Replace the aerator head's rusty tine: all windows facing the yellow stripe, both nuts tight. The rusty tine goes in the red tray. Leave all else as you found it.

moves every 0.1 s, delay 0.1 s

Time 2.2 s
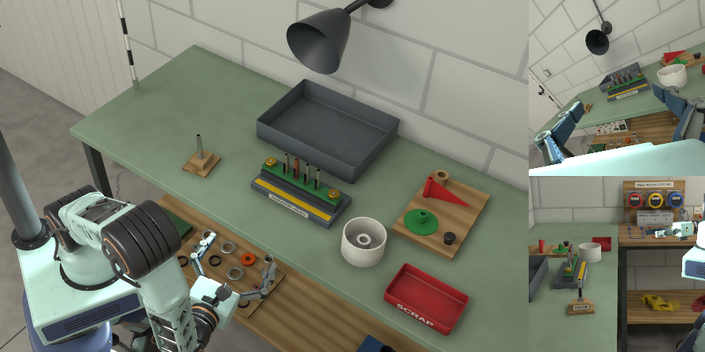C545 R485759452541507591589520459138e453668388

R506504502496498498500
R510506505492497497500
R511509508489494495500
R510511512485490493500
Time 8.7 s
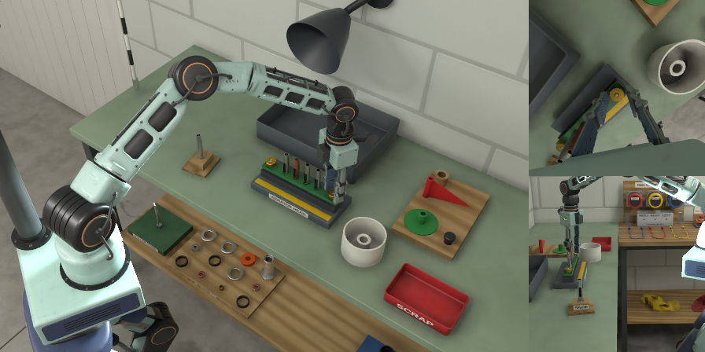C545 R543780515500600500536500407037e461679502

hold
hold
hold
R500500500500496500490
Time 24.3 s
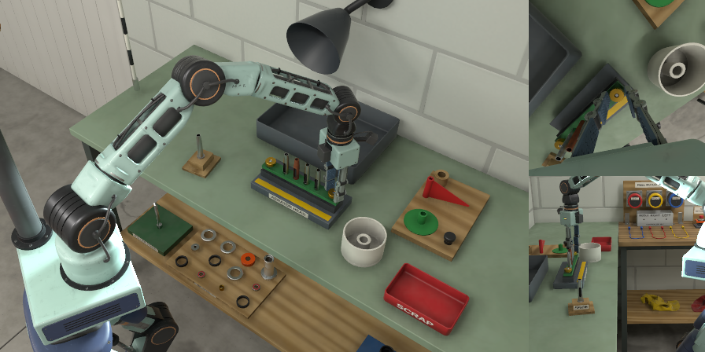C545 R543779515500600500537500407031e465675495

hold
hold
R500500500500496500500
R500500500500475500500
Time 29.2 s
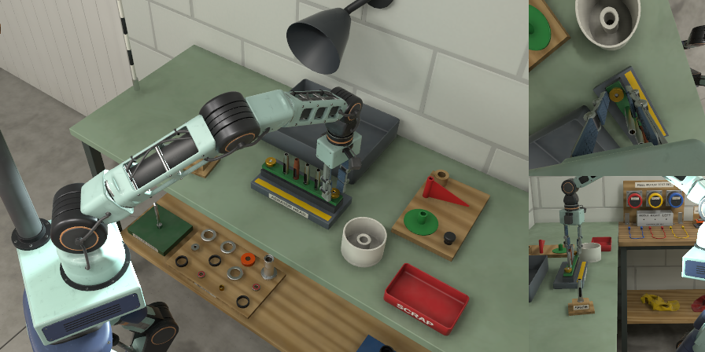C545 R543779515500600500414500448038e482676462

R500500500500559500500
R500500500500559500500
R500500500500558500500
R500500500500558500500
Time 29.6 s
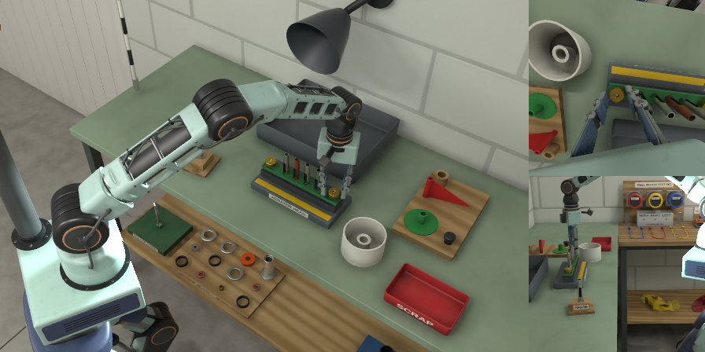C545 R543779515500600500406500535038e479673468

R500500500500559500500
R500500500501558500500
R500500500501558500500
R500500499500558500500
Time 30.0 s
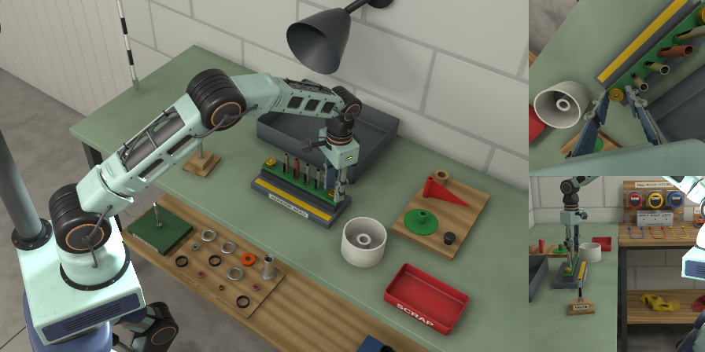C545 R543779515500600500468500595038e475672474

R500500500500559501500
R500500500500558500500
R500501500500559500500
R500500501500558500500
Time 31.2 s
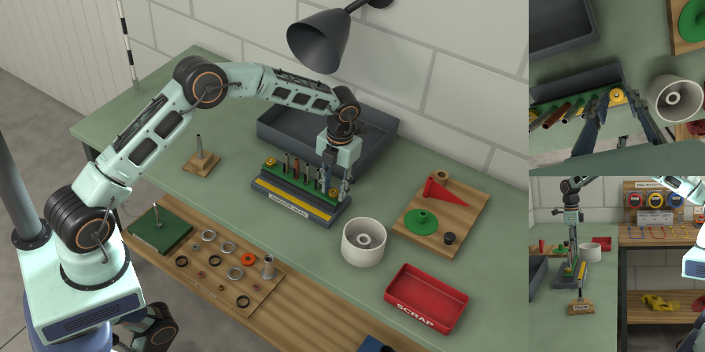C545 R543779515500600500571500429038e466674491

R500499500500534500500
R500499500500512500500
hold
hold
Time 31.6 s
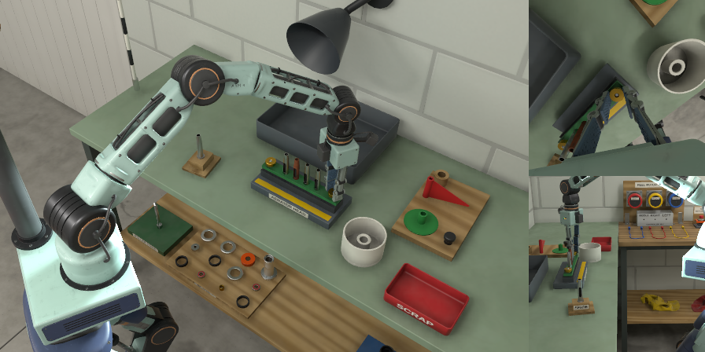C545 R543779515500600500536500407028e465675495

R500500500
R500500500500495500500
R500500500500475500500
R500500500500453500500
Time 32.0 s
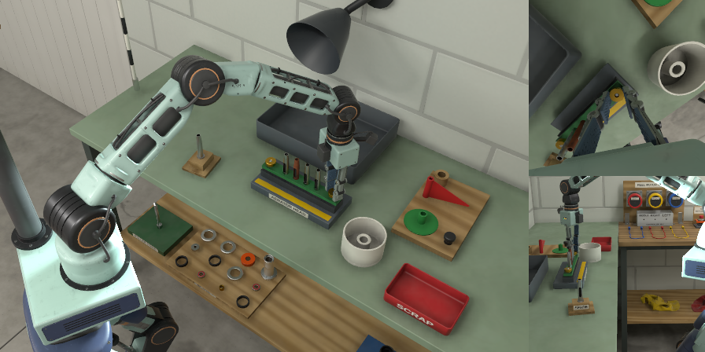C545 R543779515500600500543500410028e465675495

R500500500500444500500
R500500500500441500500
R500500500500441500500
R500500500500441500500
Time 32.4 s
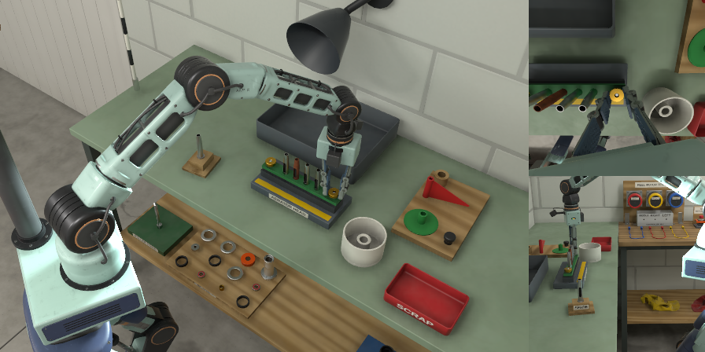C545 R543779515500600500596500473028e467673490

R500500500500442500500
R500500500500442500500
R500500500500441500500
R500500500500441500500
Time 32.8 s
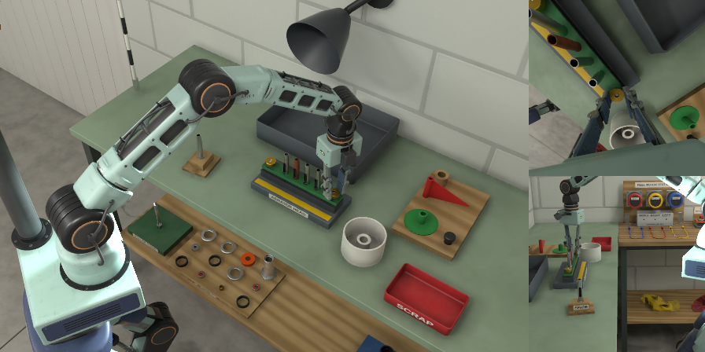C545 R543779515500600500582500558028e470672484

R500500500500441500500
R499500500500442500500
R499500500500442500500
R499500500500441500500
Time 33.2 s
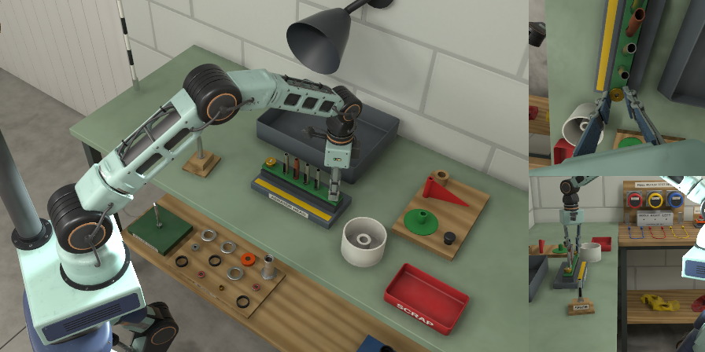C545 R543779515500600500506500600028e473671478

R499500500500441500500e509502484
R499499500500441500500
R500499500499441500500
R499499500499441500500
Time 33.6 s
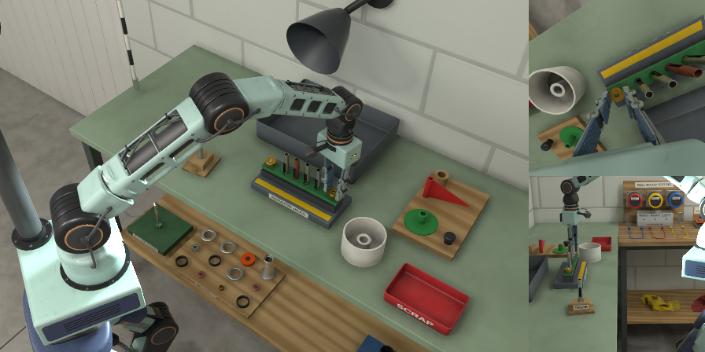C545 R543779515500600500426500568028e477672472

R499499500500441500500
R499499500500442500500
R499499500500441500500
R499499500500441500500
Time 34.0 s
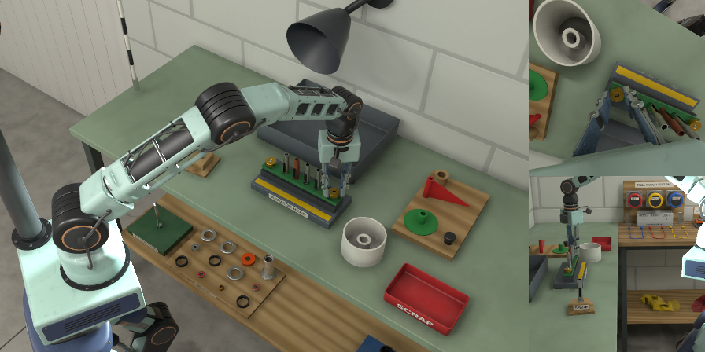C545 R543779515500600500401500485028e480674467

R499499500500441500500
R499499500500441500500
R499499500500441500500e508509485
R499499500500441500500
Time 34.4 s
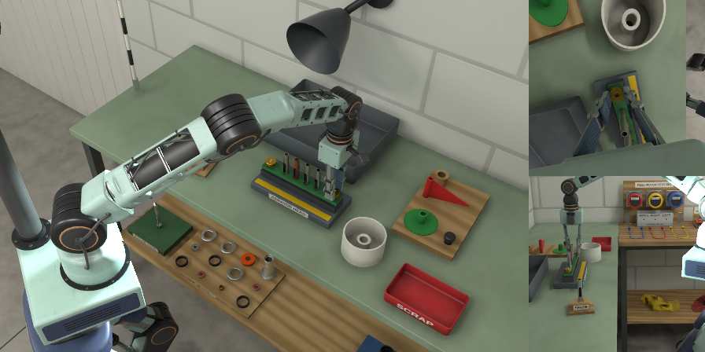C545 R543779515500600500450500413028e482676462

R500499500500442500500
R500500500500442500500
R500501500500441500500
R500500500500445500500
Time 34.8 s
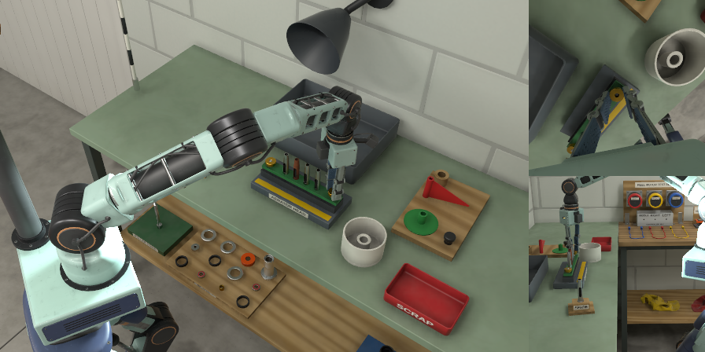C545 R543778515500600500536500407028e485680456

R500497500500466500500
R499496500500488500500
R499496500
hold
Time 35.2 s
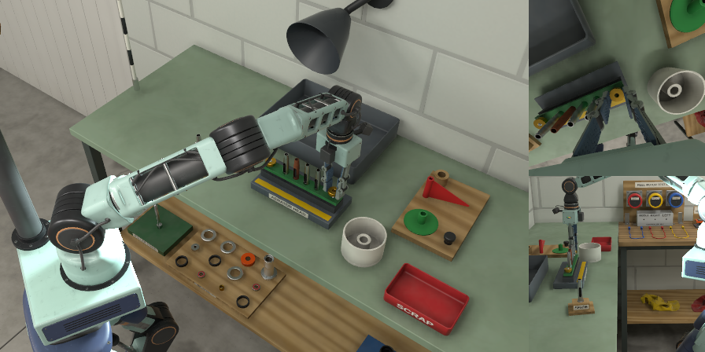C545 R542777515501600500571500429028e487682454

R500500501
hold
R500499500
R500492500
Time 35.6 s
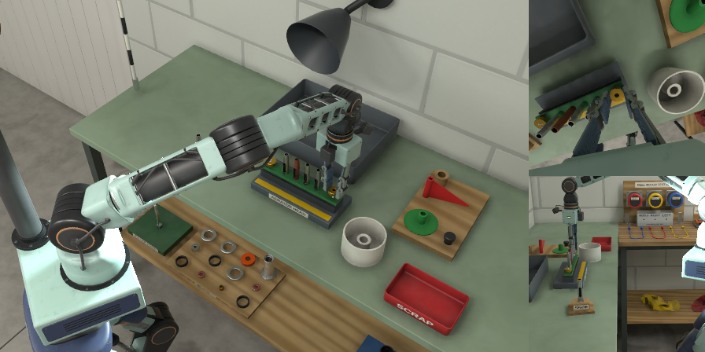C545 R543777516500600500571499429028e487682454

R499484500500504500500
R497484496500515500500
R494489489500527501500
R486498476501538501500
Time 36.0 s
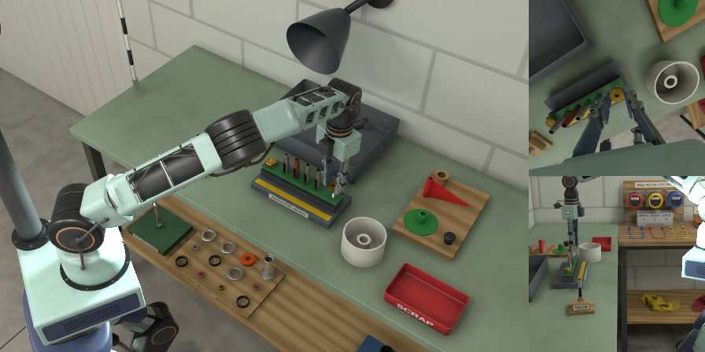C545 R541772514500600500559500419028e485678454

R478506465500545500500e484471475
R474510460500549500500
R476513462500550501500
R482520471500550501500
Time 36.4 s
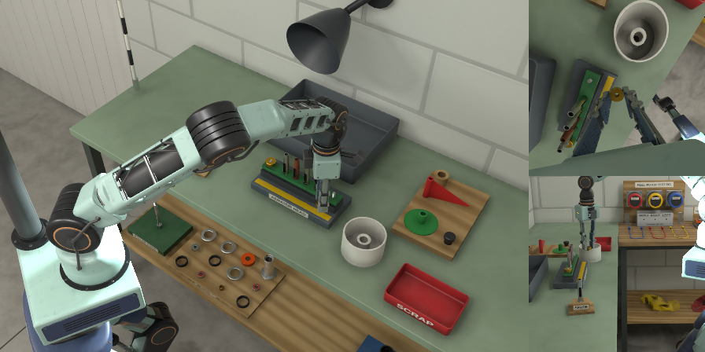C545 R532775499501600500493500400028e478667445

R488526482500549501500
R494531492500547501500
R499532498500543501500
R500527500499534500500
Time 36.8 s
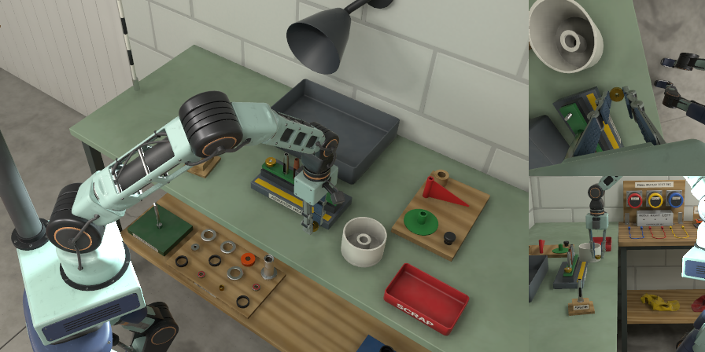C545 R527787492500600501428500430028e475663446

R500520500499524500500
R499514500500513500500
R500510500500505499512
R500505500
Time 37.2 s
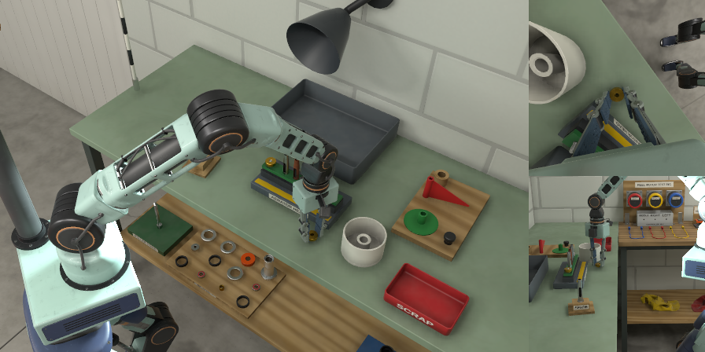C545 R527795492500600500410500456028e478666452

hold
hold
hold
hold
R500488500501504500500
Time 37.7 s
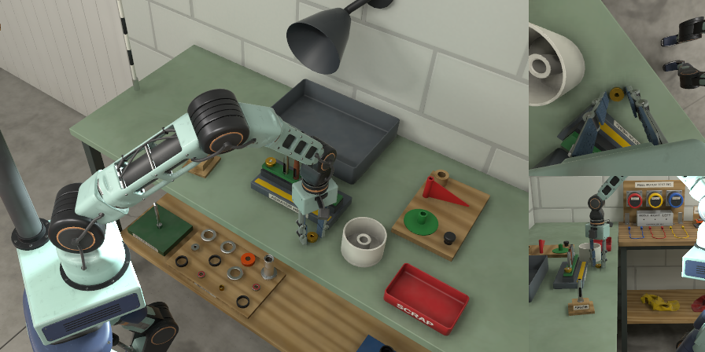C545 R527796492501600500410500456040e478667452

R500476500501511500500
R500466500500525501500
R500460500500539501500
R500455500500548500500
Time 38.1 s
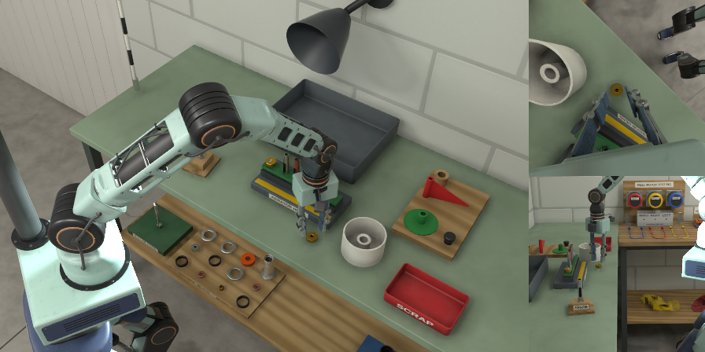C545 R527787492500600500403500474040e473661452

R499454501500551500500
R498457504500552501500
R497462508500552501500
R493471515500551501500
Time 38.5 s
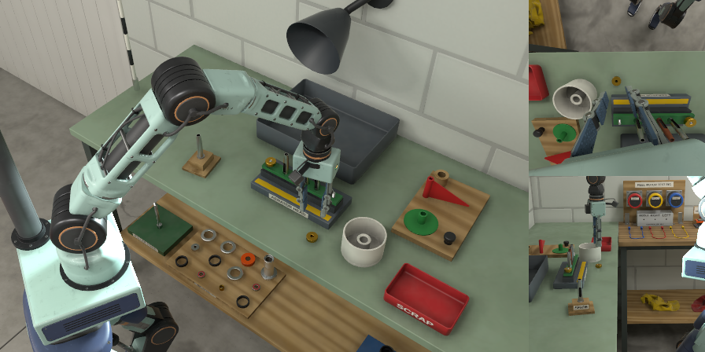C545 R527768493501600500412500548040e462651456

R489480522500551501500
R486489531500551500500
R483495537500552500500
R480500541500553500500
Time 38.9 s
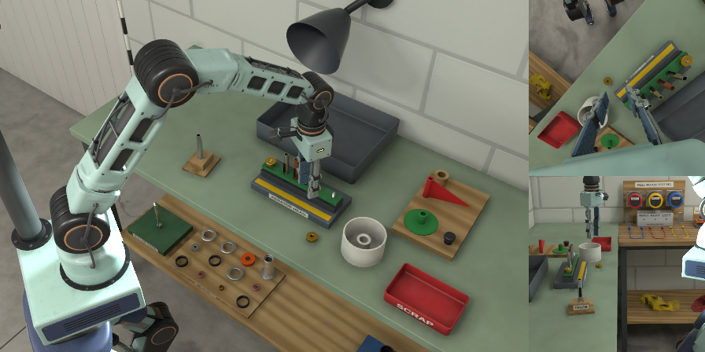C545 R523758502500600500471500596040e455648464

R479502542500553500500
R479502542500551500500
R479501542501551500500e490505524
R479502543501552500500
